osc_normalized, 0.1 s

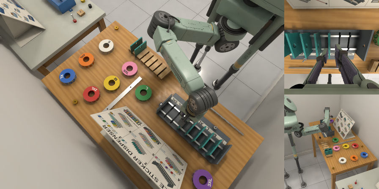R 649 116 120, 1 0 -100, 0 -100 0, 20. Base. Camera 896 109 904, -22 -26 -94, -70 72 -3

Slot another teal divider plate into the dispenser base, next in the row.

[-0.037, -0.111, 0.051, 0.000, 0.000, 0.000, 0.67, 0.000, 0.000, 0.000]
